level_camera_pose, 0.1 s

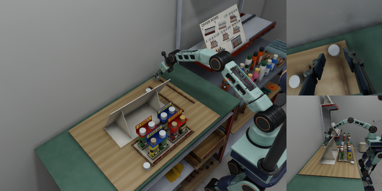R 48 1162 1399, -36 84 40, 75 0 66, 53. Base. Camera 1239, -4 70 71, 100 6 0
R512791600464584540575500566053 B500500500

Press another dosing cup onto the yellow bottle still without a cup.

R511794601
